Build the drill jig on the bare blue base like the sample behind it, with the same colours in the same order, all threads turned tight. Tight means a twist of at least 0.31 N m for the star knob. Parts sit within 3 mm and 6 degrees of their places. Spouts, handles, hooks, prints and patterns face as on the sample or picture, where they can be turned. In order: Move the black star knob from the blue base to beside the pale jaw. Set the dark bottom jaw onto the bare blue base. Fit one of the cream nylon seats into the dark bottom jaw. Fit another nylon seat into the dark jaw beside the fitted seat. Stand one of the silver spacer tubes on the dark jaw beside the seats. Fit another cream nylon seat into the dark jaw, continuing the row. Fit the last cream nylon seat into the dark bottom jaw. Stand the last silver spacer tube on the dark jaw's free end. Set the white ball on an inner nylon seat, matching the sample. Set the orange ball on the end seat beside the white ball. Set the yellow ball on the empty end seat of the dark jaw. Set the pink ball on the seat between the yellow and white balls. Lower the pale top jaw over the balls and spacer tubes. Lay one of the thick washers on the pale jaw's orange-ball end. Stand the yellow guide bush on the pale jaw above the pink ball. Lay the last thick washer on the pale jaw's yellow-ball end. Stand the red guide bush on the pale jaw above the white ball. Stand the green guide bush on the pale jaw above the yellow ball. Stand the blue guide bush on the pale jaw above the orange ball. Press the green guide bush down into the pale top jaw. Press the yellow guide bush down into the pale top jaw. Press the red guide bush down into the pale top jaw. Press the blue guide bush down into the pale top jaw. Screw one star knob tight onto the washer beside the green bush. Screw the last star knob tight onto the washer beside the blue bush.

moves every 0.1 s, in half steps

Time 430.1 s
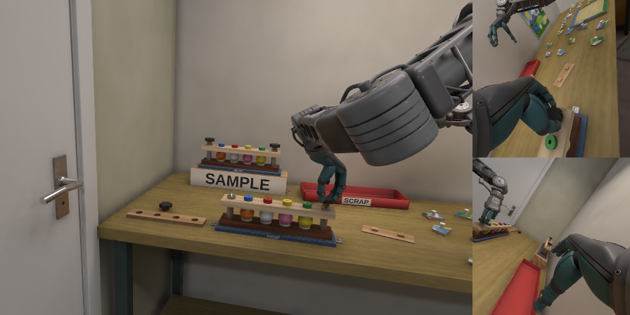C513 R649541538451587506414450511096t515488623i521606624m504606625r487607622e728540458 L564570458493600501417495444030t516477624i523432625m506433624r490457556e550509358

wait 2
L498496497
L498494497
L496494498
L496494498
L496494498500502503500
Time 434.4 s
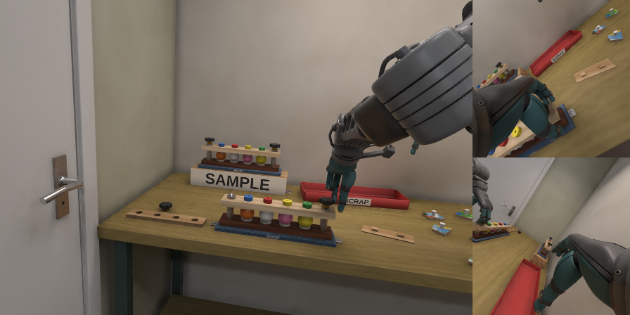C513 R649541538451587506414450511096t515488623i521606624m504606625r487607622e728540458 L570571449495600496485495401053t515486624i525418626m507417626r490460566e554496342

L469500463498484501500m499508499
L450502481498484501500
L438504499498482501500m498504500
L440508513498482501500
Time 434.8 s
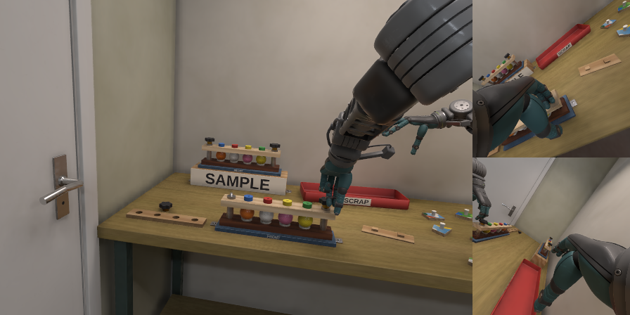C513 R648541537451587506414450511096t515488623i521606624m504606625r487607622e728540458 L562570444495600495494495400045t515486624i524422625m507428623r490460566e552487340

L462508529497482500500m498495502
L480506544497482500500i500493500m498496501
L510504552497484500500i500490501m500496501
L539504548500484500500i502487501m501498500e538596522
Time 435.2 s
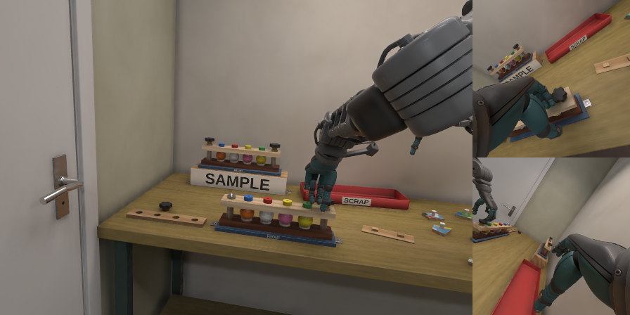C513 R648541537451587506414450511096t515488623i521606624m504606625r487607622e728540458 L556571451495600494506494400046t515486624i522427625m506422625r490460566e555498342

L562502532500484500500i503489501m501499500e543582516
L576502515500486497500i503494500
L570502495499486498500i503500500
L561502479499486498500i501503500
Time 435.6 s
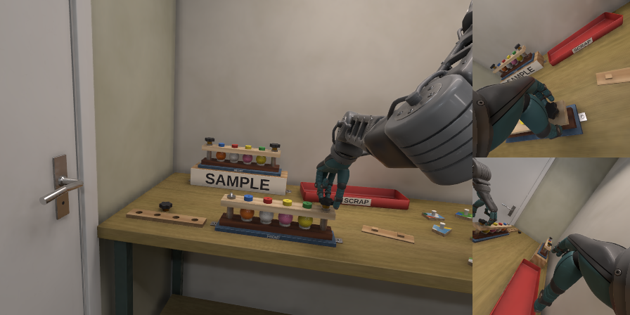C513 R648541538451587506414450511096t515488623i521606624m504606625r487607622e728540458 L566571455495600493517494402055t515486624i524416625m504416626r490460566e562510344

L551502461500486497500i500505500m502506499
L535504449499486496500m503513498
L506504449499488496500m505522498
L483506456498488497500i500501500m505534497
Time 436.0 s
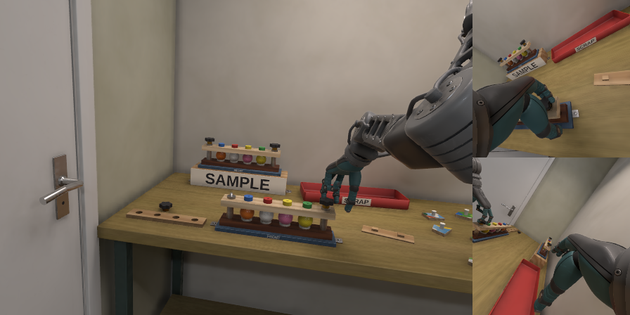C513 R648540538451587506414450511096t515488623i521606624m504606625r487607622e728540458 L570571449496600495527496404065t515486624i524420625m504391625r490460566e565506338

L466506463496486498500m503545496
L452508470494484499500m500550495
L444508486494480502500i495502500m497555492
L441508503493478505500i492501500m494559490
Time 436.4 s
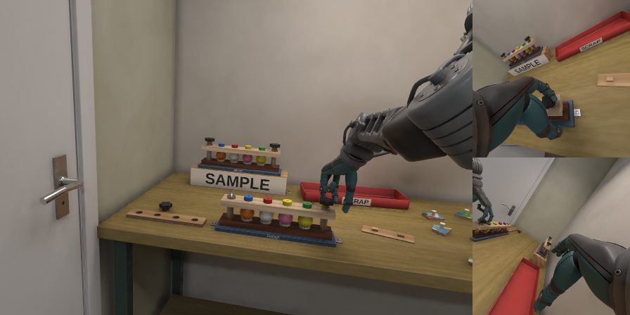C513 R650540539451587506414451511096t515488623i521606624m504606625r487607622e728540458 L568570449500600496532496405063t515486624i532423625m514392624r490460566e563503338

L452508519493474507500i490499500
L465508527491472509500i490493501m491553489
L482506527494470509500i491485502
L501504522496472508500i493475503
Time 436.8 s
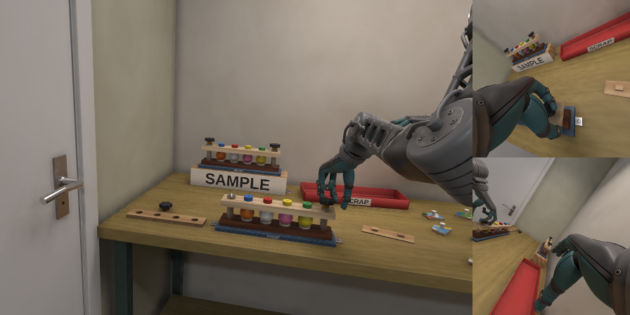C513 R650541538451587506414451511096t515488623i521606624m504606625r487607622e728540458 L568571455501600494542495409041t515486624i523444621m505415625r490460566e569517344

L519502506496474505500i494468504
L534502493497478502500i495461504
L539502475497480500500i495457503
L540502457498482497500i499472500
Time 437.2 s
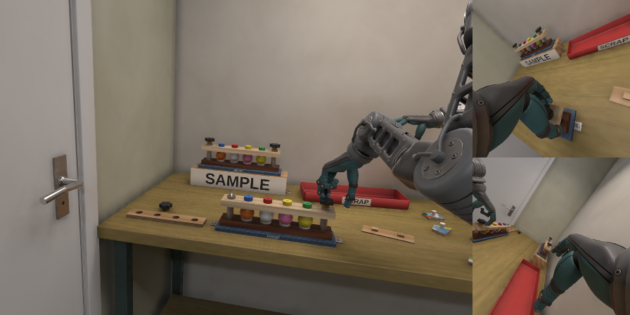C513 R647540538450587506414450511096t515488623i521606624m504606625r487607622e728540458 L571571457498600494554496416058t515486624i517411625m503415626r490460566e576525347

L537490455i504506501
L523480467i505515501
L492476489496496498500i504514501m500547487
L466478507i503507500m499548487
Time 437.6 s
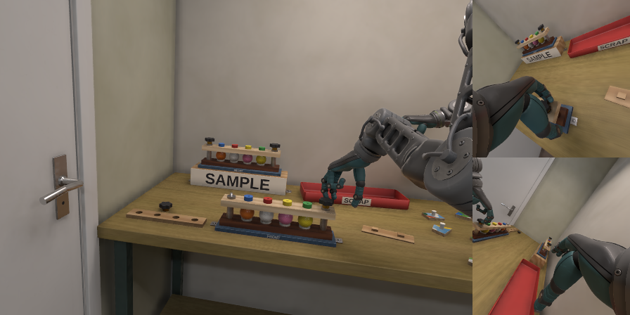C513 R648540539451587506414450511096t515488623i521606624m504606625r487607622e728540458 L574569454500600493557494418062t515486624i521417625m507401627r490460566e577524345

L450482516e474504526
L447486518e476500522
L454484508e484498512
hold
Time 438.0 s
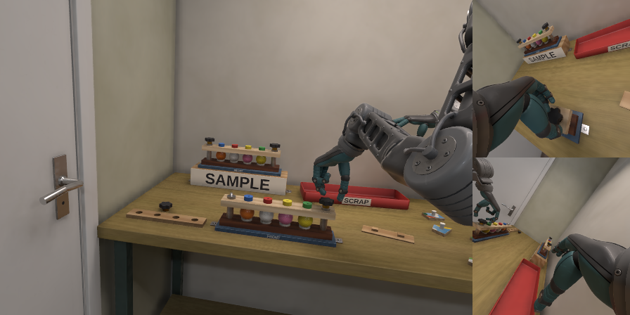C513 R649540538451587506414450511096t515488623i521606624m504606625r487607622e728540458 L566568458501600492557493418041t515486624i524421625m507438620r490460566e573524350

Lm500485507
Lm501475511
Lm500477508
hold
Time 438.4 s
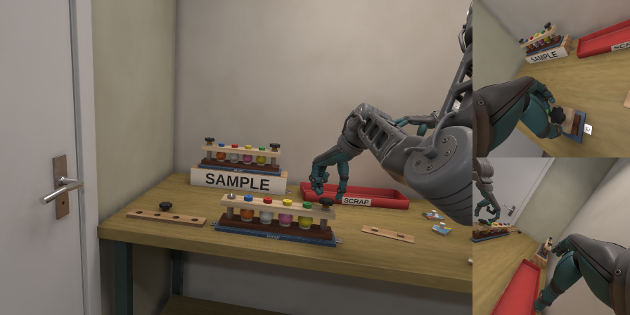C513 R649541538451587506414450511096t515488623i521606624m504606625r487607622e728540458 L564567457500600492559494419046t515486624i524421625m506428624r490460566e573524350

L501502502m500496501
L500510503
L500518503t500494500i500505500m500505500
L501522502
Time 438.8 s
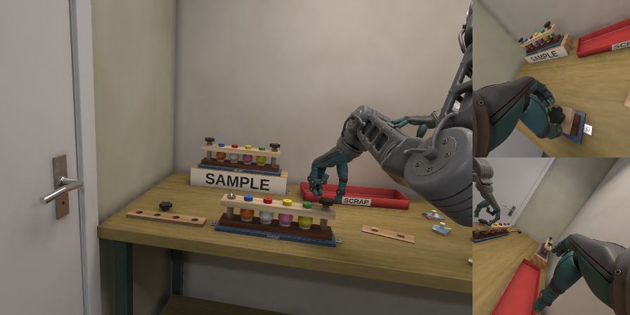C513 R648541538451587506414450511096t515488623i521606624m504606625r487607622e728540458 L564569458500600492559494419047t515485624i524422625m506423625r490460566e573525350

L501518502i500505500m500505500
L500512500t500496500i500505500m500505500
Lt500496500i500505500m500505500
L500500500i500505500m500505500
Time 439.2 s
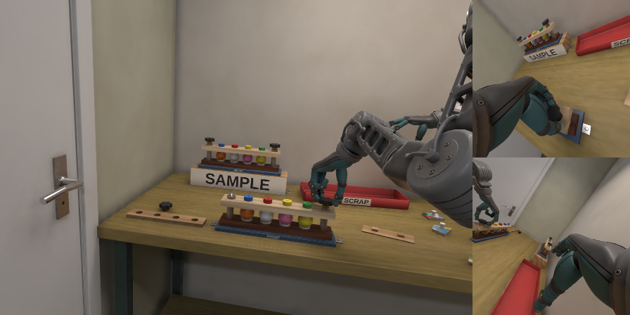C513 R648541538451587506414450511096t515488623i521606624m504606625r487607622e728540458 L564571458500600492559494419035t515479624i524430625m506429625r490460566e574525350

Lt500501500i500505500m501500500
Lt500494499i500502500m500503499
L500500500500506500500t501480495i499508498m500509497r500499498
L502500499499536498500t502468490i498513496m499515494r500500497
L502502499499570496500t502474492i498512496m499513495r500500497
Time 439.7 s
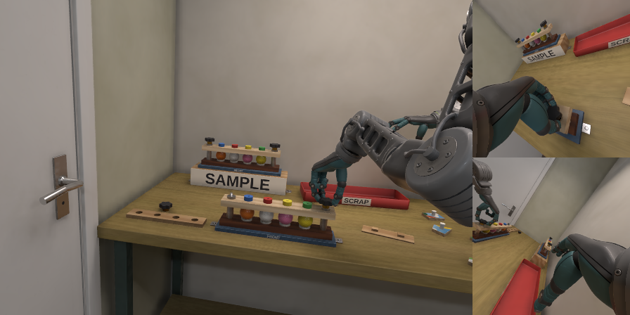C513 R649541538451587506414450511096t515488623i521606624m504606625r487607622e728540458 L564571458499600492552494415030t517476624i524432625m506431625r490460564e572523349

L500502497499592491500t500472491i498513496m500514495r500500497
L502502499499592491500t496470489i498516495m501515494r500500497
L504502499500572493500t491469488i499518494r500500497
L506502498501550494500t488468488r500500497
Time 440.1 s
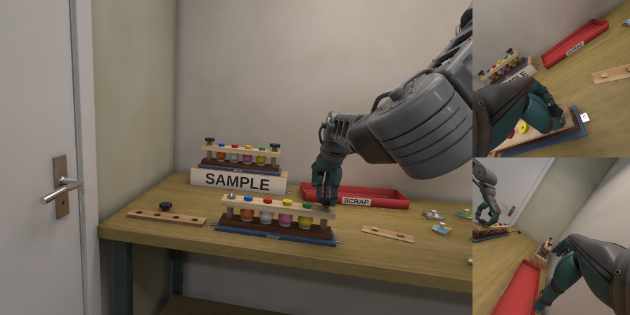C513 R648541538451587506414450511096t515488623i521606624m504606625r487607622e728540458 L563571458498600492498492400028t528475624i523431625m505434624r490460561e557509348

L506502498501538494500t485469488r500499497
L503500500500490500500t484469488r500499497
Lt483468488
Lt482468487m501512495r500499498
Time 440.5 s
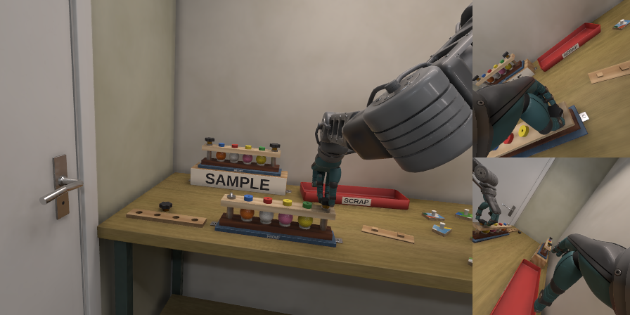C513 R648541538451587506414450511096t515488623i521606624m504606625r487607622e728540458 L563571458499600493495493400029t526476624i523431625m505433624r490459557e556508348

hold
hold
Lt494480494i499511497m501508497
Lt499496500i500502500m500502500
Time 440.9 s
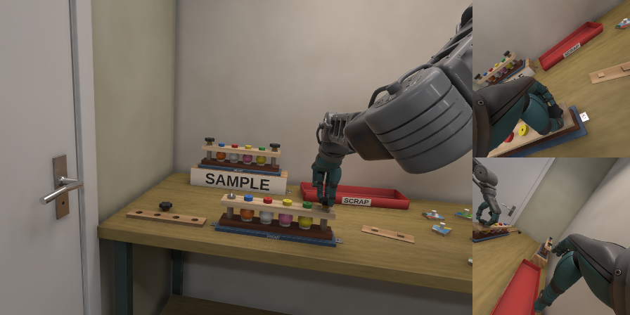C513 R648541538451587506414450511096t515488623i521606624m504606625r487607622e728540458 L563571458499600493497493400030t523477624i524431625m505433624r490458556e556508348

Lt501501500i500498500m500498500r500500501
Lt499503500i500496500m500496500
Lt497507500i500492500m500491500r500501502
Lt493509500i500491500m501488501r500501505
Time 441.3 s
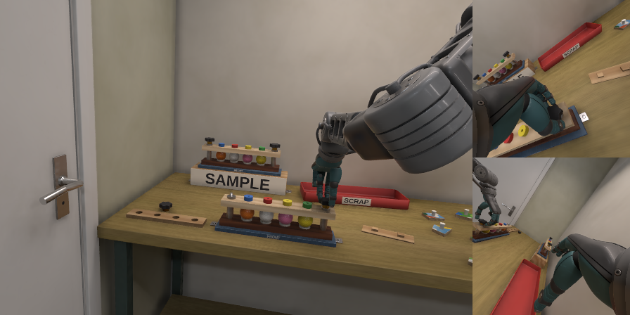C513 R648541538451587506414450511096t515488623i521606624m504606625r487607622e728540458 L563571458499600493496493400042t523482624i524424625m505426625r490459557e556508348

Lt493506500i500495500m502489500r500502506
Lt494502500m501496500r500501506
Lm501501500r500500504
Lt498499500r500500503
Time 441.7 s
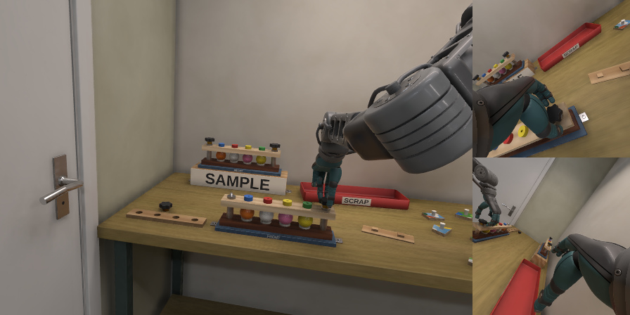C513 R649541538451587506414450511096t515488623i521606624m504606625r487607622e728540458 L563571458499600493495493400050t516486624i524421625m506420625r490460564e556508348

L500496500
L500482500
L500468500
L499456498
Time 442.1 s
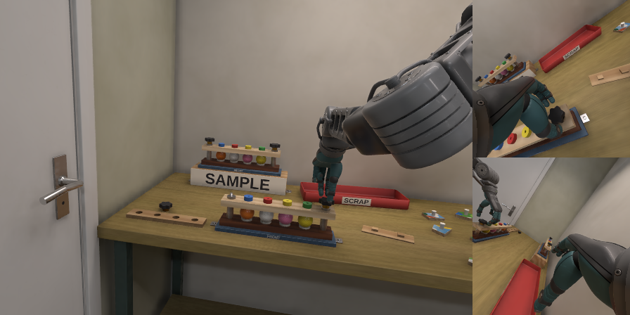C513 R648541538451587506414450511096t515488623i521606624m504606625r487607622e728540458 L563567458499600493495493400049t515485624i524421625m507421625r490460566e555506348

L499452498
L500454500
L500466500
hold
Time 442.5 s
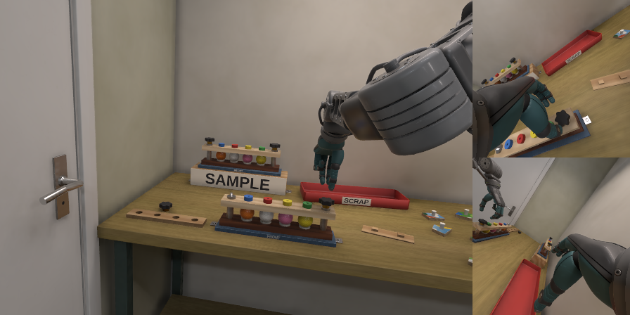C513 R648541538451587506414450511096t515488623i521606624m504606625r487607622e728540458 L563559458499600493495493400049t515485624i524421625m507421625r490460566e553503348

L500496500
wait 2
L500500500
B506504500
B516512500
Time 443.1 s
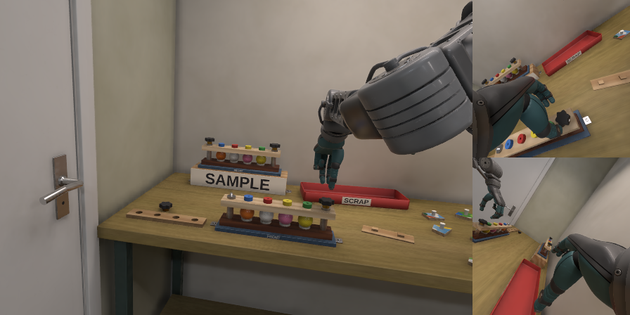C513 R648541538451587506414450511096t515488623i521606624m504606625r487607622e728540459 L563559458499600493495493400049t515485624i524421625m507421625r490460566e552502348

B530522500
B541530500
B548535500
B548536500
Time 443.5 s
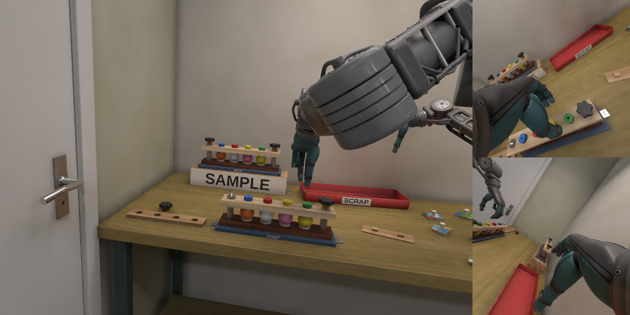C513 R630541541451587506414450511096t515488623i521606624m504606625r487607622e710540462 L545559462499600493495493400049t515485624i524421625m507421625r490460566e535502351

B544533500
B536527500
B524518500
hold
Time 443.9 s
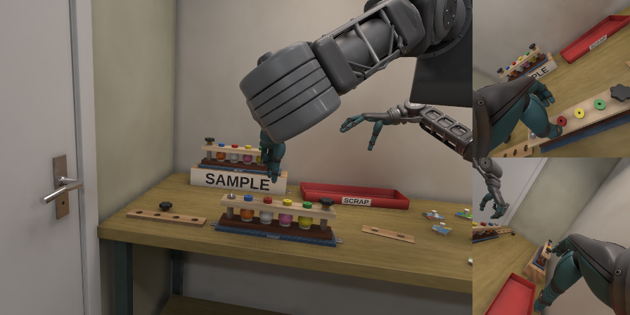C513 R611541544450587506414450511096t515488623i521606624m504606625r487607622e692540465 L526559465499600493495493400049t515485624i524421625m507421625r490460566e516502354

hold
hold
hold
hold
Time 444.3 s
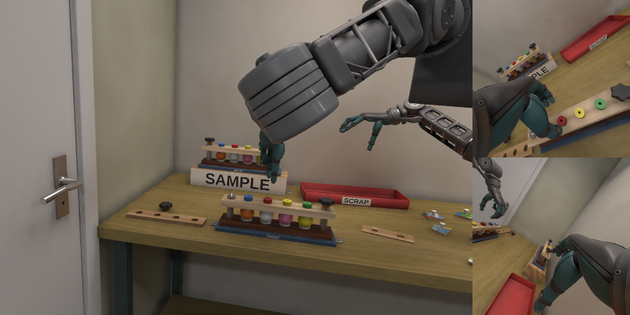C513 R612541544451587506414450511096t515488623i521606624m504606625r487607622e692540465 L527559465499600493495493400049t515485624i524421625m507421625r490460566e516502354

hold
hold
hold
L497498500
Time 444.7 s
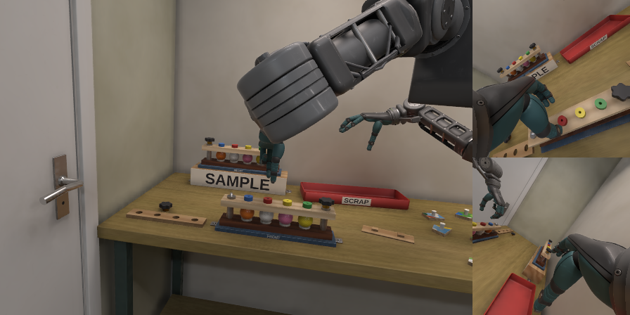C513 R612541544451587506414450511096t515488623i521606624m504606625r487607622e691540465 L527559465499600493495493400049t515485624i524421625m507421625r490460566e516502354

L486488505500498500500
L468478513500496500500
L438476524503494500500
L416482530503492500500
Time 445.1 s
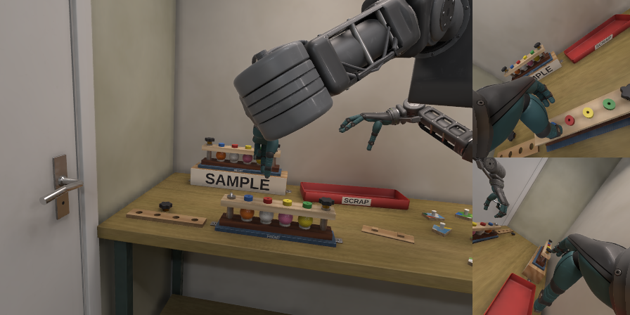C513 R612541544451587506414450511096t515488623i521606624m504606625r487607622e691540465 L521556467499600493498493400049t515485624i524421625m507421625r490460566e514502356

L401490536503492500500
L397496538501492502500
L396500539503490500500
L394502538503490500500
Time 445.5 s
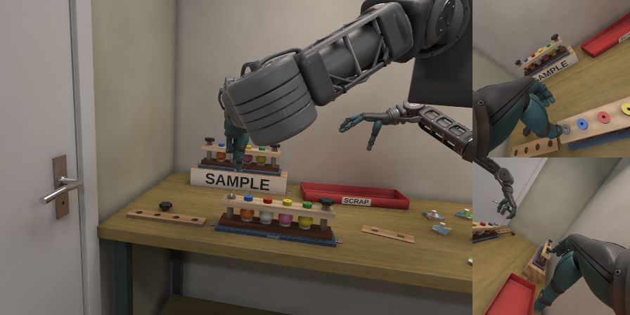C513 R612541544451587506414450511096t515488623i521606624m504606625r487607622e691540465 L501554474500600495504495400049t515485624i524421625m507421625r490460566e512506363

L392506537503490500500
L393508539501490502500
R500500500 L394514538501490502500
L396518537503490500500
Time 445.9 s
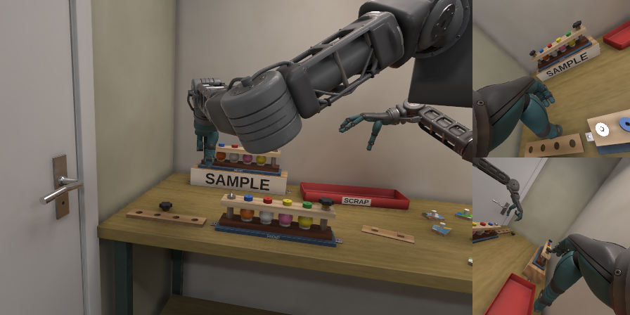C513 R612541544451587506414450511096t515488623i521606624m504606625r487607622e691540465 L479555482500600496510496401049t515485624i524421625m507421625r490460566e510510375

L398526536504492502500
L399532537502492503500
L405546535502490503500
L414558531503490500500
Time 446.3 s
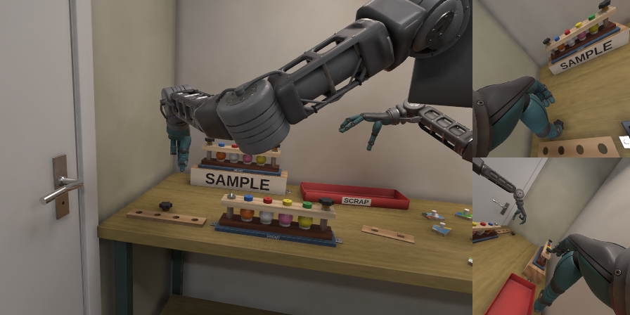C513 R612541544451587506414450511096t515488623i521606624m504606625r487607622e691540465 L459562489500600498516498401049t515485624i524421625m507421625r490460566e508514389

L433568523503490500500
L450570516501492502500
L471568508502494503500
L485560503501496502500
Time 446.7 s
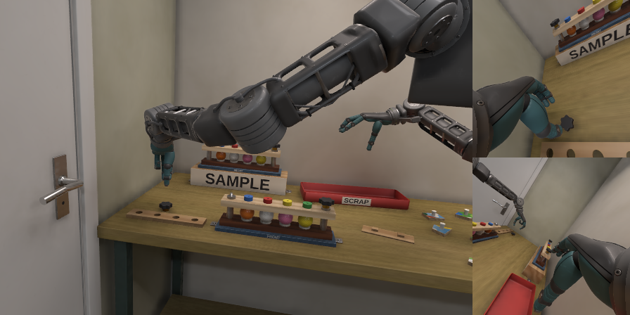C513 R612541544451587506414450511096t515488623i521606624m504606625r487607622e691540465 L449575492501600500522499402049t515485624i524421625m507421625r490460566e509516401

L496546501501496502500
L498530501
L500516500
L499510498
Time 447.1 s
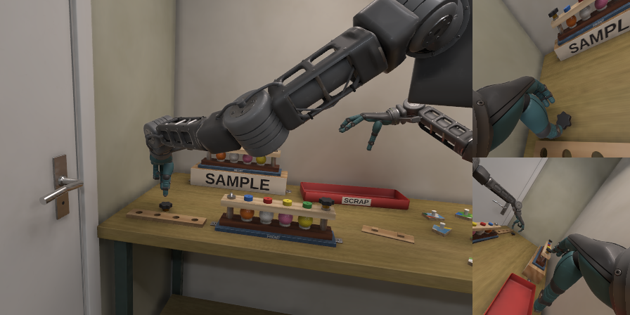C513 R612541544451587506414450511096t515488623i521606624m504606625r487607622e691540465 L448582493500600500523500403049t515485624i524421625m507421625r490460566e510518403

L500504500
hold
hold
hold
L502516499
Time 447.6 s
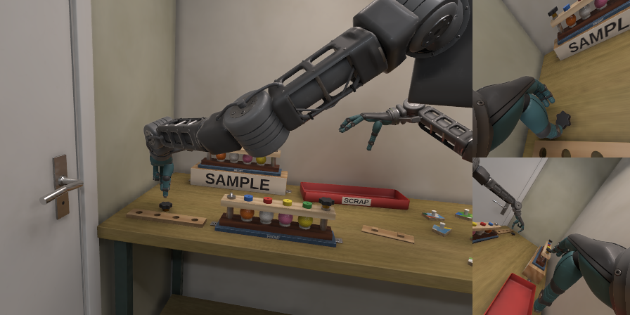C513 R612541544451587506414450511096t515488623i521606624m504606625r487607622e691540465 L448583493500600500523500403049t515485624i524421625m507421625r490460566e510518403

L503532498
L506544498
L504540499t500495500i500505500m500505500
L500532500
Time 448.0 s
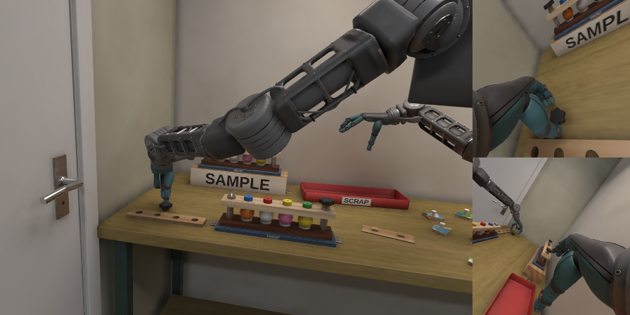C513 R612541544451587506414450511096t515488623i521606624m504606625r487607622e691540465 L449590492500600500523500403047t515484624i524422625m507422625r490460566e512520406

L500524500i500505500m500505500
L500514500t500496500i500505500m500505500
Lt500496500i500505500m500505500
Lt500496500i500505500m500505500
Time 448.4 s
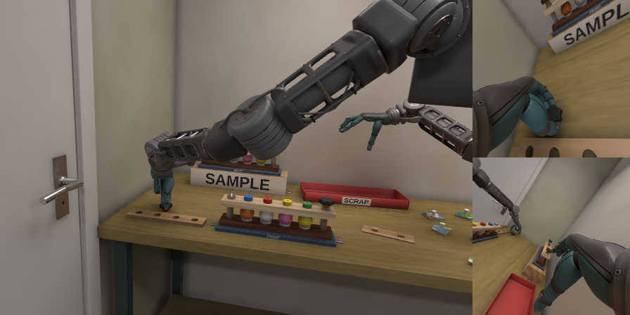C513 R612541544451587506414450511096t515488623i521606624m504606625r487607622e691540465 L449594492500600500523500403035t515479624i524429625m506429625r490460566e513520407

Lt500496500i500505500m500505500
Li500501500m500501500
Lt501486497i499505499m500505498r500500498
L500502500t502476493i499509497m499509496r500500497
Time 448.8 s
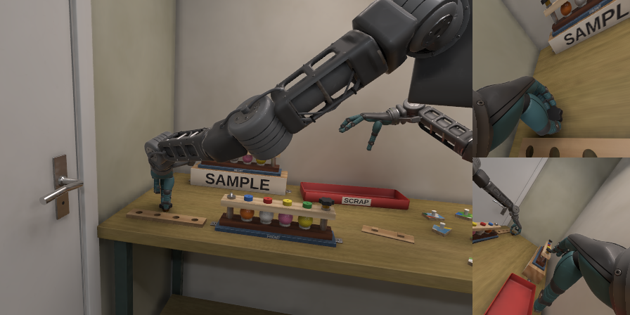C513 R612541544451587506414450511096t515488623i521606624m504606625r487607622e691540465 L449594492500600500523500403031t515477624i524431626m507431625r490460565e513520407

Lt502474492i499512496m499512495r500500497
Lt502474492i499514496m499513495r500500497
Lr500500497
Lr500500497
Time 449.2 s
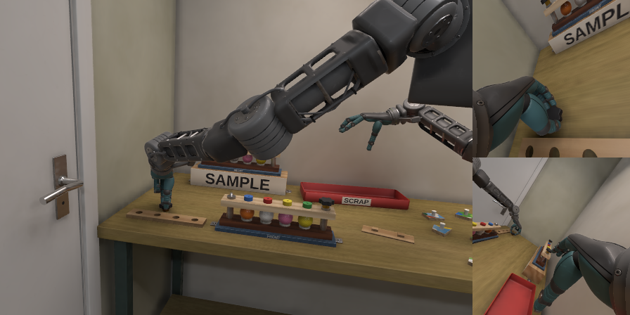C513 R612541544451587506414450511096t515488623i521606624m504606625r487607622e691540465 L449594492500600500523500403030t515476624i524431625m506432625r490460561e513520407

Li498513497r500499497
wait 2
Lr500499498
hold
L501502502
